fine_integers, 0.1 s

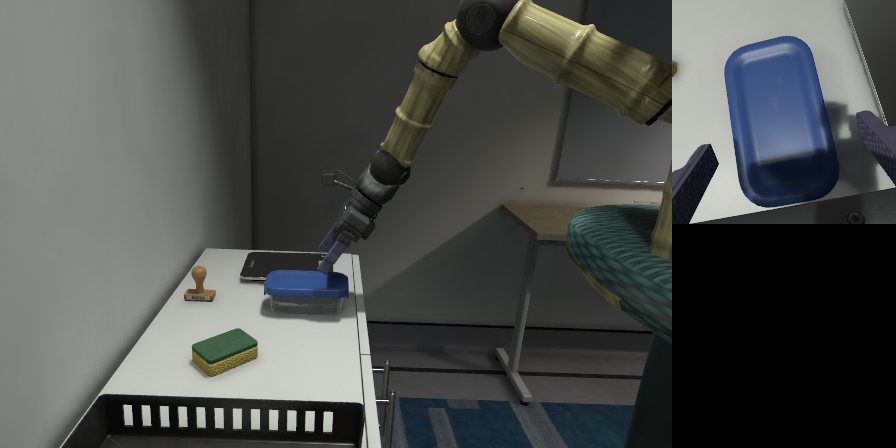R 347 555 119, 0 54 -84, 100 0 0, 110. Camera -590 546 479, 95 -1 -30, 0 -100 4
34703,55520,11879,-18958,-18999,-5561,11000

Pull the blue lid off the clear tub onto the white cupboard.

34686,55671,11743,-18955,-18999,-5562,11000
